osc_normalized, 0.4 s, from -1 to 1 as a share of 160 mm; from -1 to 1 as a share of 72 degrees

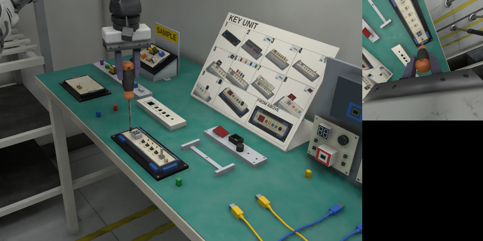R 565 -87 196, 0 2 -100, -97 25 0, 31. Base. Camera 101 -936 602, 52 70 -49, 81 -59 2

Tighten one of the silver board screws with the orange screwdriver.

[0.004, -0.002, -0.001, -0.003, -0.008, -0.633, 0.60, 0.000, 0.000, 0.000]
